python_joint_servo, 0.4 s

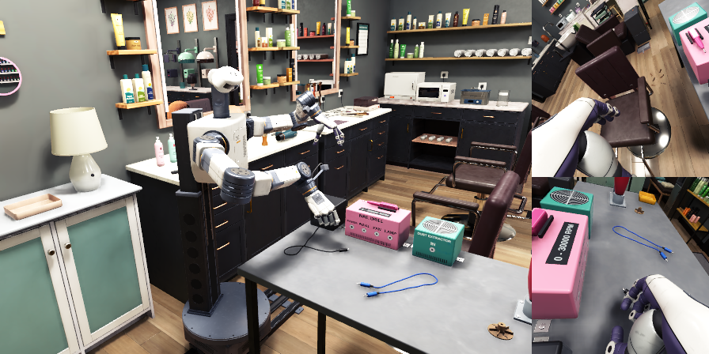R joints 82 53 -96 120 42 -81 129, 545 -204 76, 21 32 -92, 68 -73 -10, 13, tips 17 27 106, 17 67 108, 6 43 74, -10 41 66, -22 39 59. L joints 85 53 -56 126 69 -102 63, 484 200 282, 0 0 -100, -100 0 0, 96, tips 15 12 123, 21 -106 124, 4 -106 125, -13 -107 122, -28 -104 102. Torso joints 663. Camera 663 -1484 693, -26 91 -32, 96 26 -3
right.servo_j([1.426, 0.927, -1.671, 2.100, 0.729, -1.417, 2.258])
right.gripper.move(0.013)
right.move_thumb(0.017, 0.027, 0.106)
right.move_index(0.017, 0.067, 0.108)
right.move_middle(0.006, 0.043, 0.074)
right.move_ring(-0.010, 0.041, 0.066)
right.move_little(-0.022, 0.039, 0.059)
left.servo_j([1.478, 0.926, -0.983, 2.191, 1.204, -1.776, 1.099])
left.gripper.move(0.096)
left.move_thumb(0.015, 0.012, 0.123)
left.move_index(0.021, -0.106, 0.124)
left.move_middle(0.004, -0.106, 0.125)
left.move_ring(-0.013, -0.107, 0.122)
left.move_little(-0.028, -0.104, 0.102)
torso.move(0.663)

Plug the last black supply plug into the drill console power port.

right.servo_j([1.365, 0.899, -1.708, 1.956, 0.616, -1.558, 2.529])
right.gripper.move(0.014)
right.move_index(0.017, 0.067, 0.107)
right.move_middle(0.006, 0.044, 0.074)
left.servo_j([1.481, 0.925, -0.981, 2.190, 1.207, -1.780, 1.098])
torso.move(0.661)
